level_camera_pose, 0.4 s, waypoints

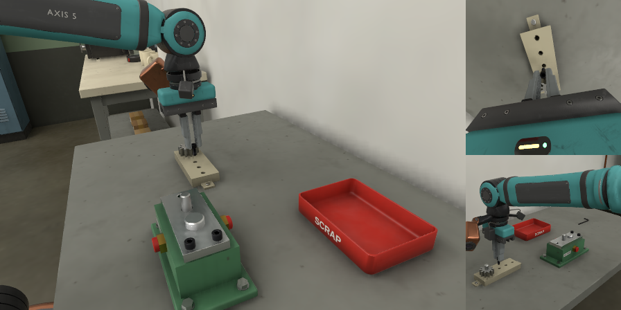R -104 254 640, 0 100 0, -93 0 -38, 12. Camera 323, -3 42 91, 100 7 0
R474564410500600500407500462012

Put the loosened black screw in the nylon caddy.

R474571410500600500407500462000
